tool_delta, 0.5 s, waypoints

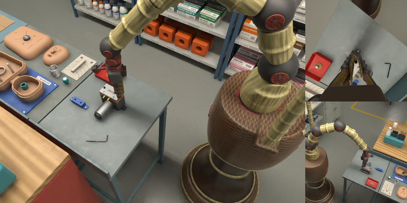R -162 904 701, 0 100 0, 7 0 -100, 15. Base. Camera 1017, 0 81 58, 100 1 0

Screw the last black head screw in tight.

R498496500500500402500 B500500500
